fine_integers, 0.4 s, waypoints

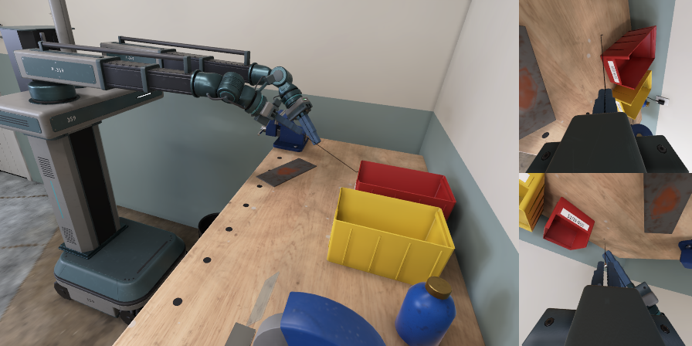R 876 -37 198, 75 40 -52, -58 78 -23, 6. L 933 3 159, 65 -35 -68, 64 -24 73, 1. Camera 1041 -887 509, -27 83 -48, 94 34 5
87638,-3742,19805,-7865,19657,1310,603,93286,277,15934,19800,13048,4938,63

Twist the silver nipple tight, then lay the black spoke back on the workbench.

87642,-3760,19787,-4904,20703,3063,2361,93283,276,15924,19792,13039,4944,0
